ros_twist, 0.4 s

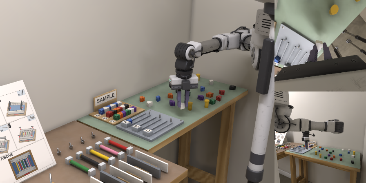R 517 146 70, -1 -1 -100, -43 -90 1, 19. Base. Camera -589 1162 701, 76 -54 -36, -57 -82 1

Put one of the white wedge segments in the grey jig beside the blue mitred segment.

twist: {linear: {x: 0.047, y: 0.133, z: 0.004}, angular: {x: 0.03, y: 0.07, z: 1.57}}
gripper: {position: 0.013}
cmd_vel: {linear: {x: 0.000, y: 0.000}, angular: {z: 0.000}}
